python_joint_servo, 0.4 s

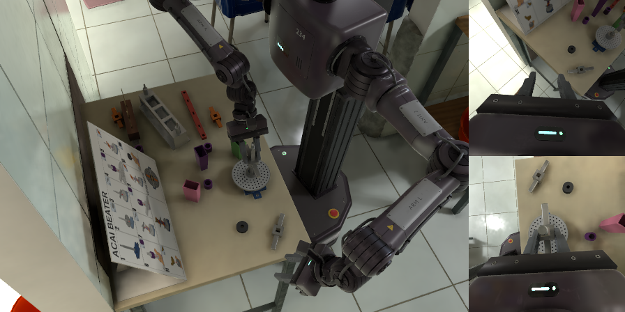R joints 100 15 -111 122 -43 -15 -65, 329 115 120, 12 49 -87, 97 -24 0, 30. L joints 92 90 -94 84 -72 37 -153, 459 462 184, 30 -57 -77, -89 -46 0, 44. Torso joints 724. Base. Camera 775 733 1240, -30 -48 -83, -85 52 0
right.servo_j([1.743, 0.258, -1.932, 2.122, -0.743, -0.265, -1.139])
right.gripper.move(0.030)
left.servo_j([1.614, 1.571, -1.634, 1.463, -1.251, 0.642, -2.669])
left.gripper.move(0.044)
torso.move(0.724)
base.move(0.000, 0.000, 0.000)

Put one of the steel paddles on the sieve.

right.servo_j([1.647, 0.231, -2.022, 2.057, -0.652, -0.341, -1.237])
right.gripper.move(0.000)
left.servo_j([1.615, 1.571, -1.633, 1.463, -1.254, 0.643, -2.670])
